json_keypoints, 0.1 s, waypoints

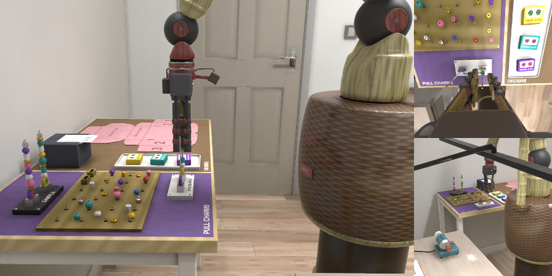R 520 -71 105, 0 1 -100, -21 -98 -1, 23. Base. Camera 661 808 368, -22 -94 -27, -97 22 1
{"arm": {"points": [520.5, -72.7, 224.8, 524.9, -50.2, 105.0, 515.7, -92.6, 104.6]}, "base": [0.0, 0.0, 0.000]}

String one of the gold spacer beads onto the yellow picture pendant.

{"arm": {"points": [529.2, -75.7, 300.9, 533.2, -54.0, 181.0, 524.0, -96.5, 180.9]}, "base": [0.2, 0.1, 0.000]}
